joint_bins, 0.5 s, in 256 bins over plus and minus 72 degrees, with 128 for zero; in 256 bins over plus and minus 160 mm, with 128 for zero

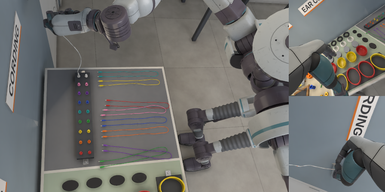R joints 160 34 -112 98 -135 83 -163, 902 -229 376, 37 -84 -39, 91 41 -1, 0, tips 24 47 134, 27 68 135, 9 55 79. L joints 5 69 76 133 89 -100 22, 435 518 252, 0 0 -100, -100 0 0, 119, tips 21 14 152, 30 -130 154, 6 -130 154. Torso joints 281. Base. Camera 805 437 1068, -22 -44 -87, -98 11 19

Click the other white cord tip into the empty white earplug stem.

116 128 117 136 112 126 147 0 128 128 128 128 128 128 128 128 128 128 128 128 128 128 128 128 255 128 128 128 128 128 128 128 128 128 128 128 128 128
